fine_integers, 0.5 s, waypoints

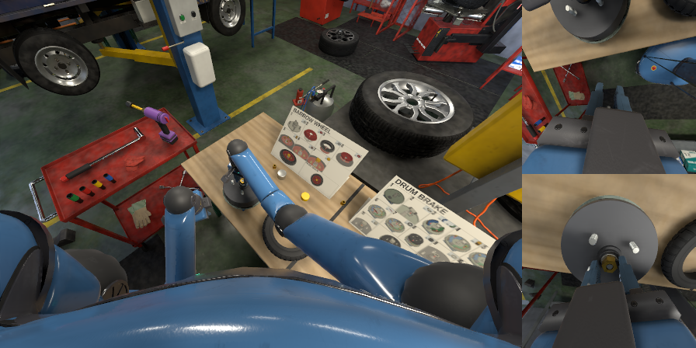R 534 103 138, 0 0 -100, -40 -92 0, 36. L 355 220 219, 26 -1 -97, -90 -36 -23, 23. Base. Camera 99 2 892, 53 2 -85, 3 -100 0
53369,10278,13775,30764,-6358,-55,3612,35457,22038,21896,-24651,16852,-3279,2306,0,0,0

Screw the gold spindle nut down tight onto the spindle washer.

53307,10203,13790,29655,10059,-58,3612,35457,22029,21896,-24651,16853,-3279,2306,7,6,5
